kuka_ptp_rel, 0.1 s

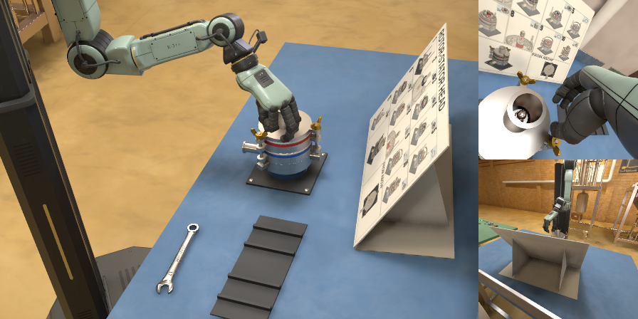R joints 28 -3 110 -22 -77 36, 460 -267 180, 0 0 -100, 42 -91 0, 36, tips 13 33 147, 31 88 149, 8 89 150, -13 49 79. Torso joints 840. Base. Camera 58 -1491 1110, 19 76 -62, 95 -31 -9

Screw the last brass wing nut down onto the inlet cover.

PTP_REL {A1 -0.10, A2 0.44, A3 1.62, A4 0.07, A5 -1.95, A6 -0.68}
GRIP(41.1)
SET_thumb({thumb_x 2.0, thumb_y -2.9, thumb_z 0.5})
